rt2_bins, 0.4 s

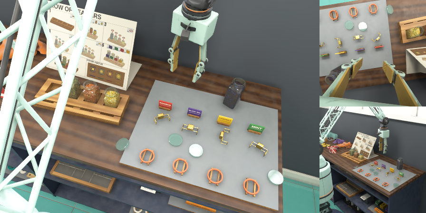R 738 -192 1018, 0 2 -100, 29 96 2, 84. Base. Camera 50 -271 1656, 60 15 -78, 29 -96 4

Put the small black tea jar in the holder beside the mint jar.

0 148 54 131 129 129 112 133 128 128 128
